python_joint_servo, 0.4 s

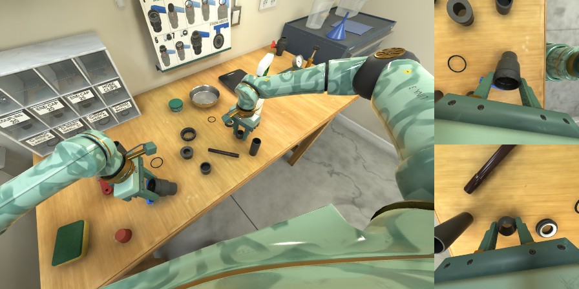R joints 92 40 -112 89 -112 76 -93, 498 -236 23, -2 3 -100, 86 51 0, 38. L joints 54 42 -65 125 102 -107 20, 350 110 74, -4 -27 -96, -100 -3 5, 53. Torso joints 356. Base. Head -17 54. Camera 130 -21 532, 56 -17 -81, -30 -96 0
right.servo_j([1.604, 0.703, -1.963, 1.552, -1.953, 1.319, -1.627])
right.gripper.move(0.038)
left.servo_j([0.941, 0.732, -1.133, 2.184, 1.789, -1.864, 0.343])
left.gripper.move(0.053)
torso.move(0.356)
base.move(0.000, 0.000, 0.000)
head.move(-0.301, 0.949)

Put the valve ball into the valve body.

right.servo_j([1.687, 0.827, -1.817, 1.713, -1.776, 1.347, -1.670])
right.gripper.move(0.034)
left.servo_j([1.348, 0.534, -1.462, 2.114, 2.148, -2.127, 0.950])
left.gripper.move(0.043)
